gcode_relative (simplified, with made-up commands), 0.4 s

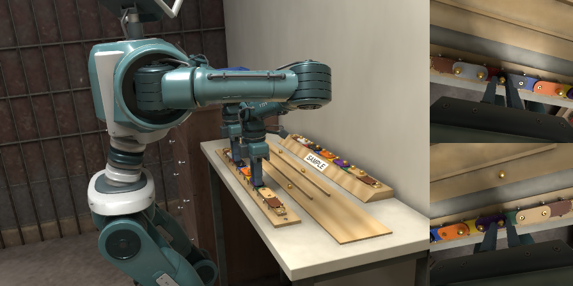R 313 -51 842, 0 -1 -100, 0 -100 1, 20. L 314 167 843, 1 -2 -100, 1 -100 2, 20. Base. Camera -9 -1038 1283, 20 94 -29, 97 -23 -9

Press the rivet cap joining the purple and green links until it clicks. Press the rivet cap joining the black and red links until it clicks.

T1 G91 G1 X0.1 Y-0.8 Z1.6 A0.1 B-0.3 C0.0 S19.6
T2 G91 G1 X0.2 Y0.3 Z2.3
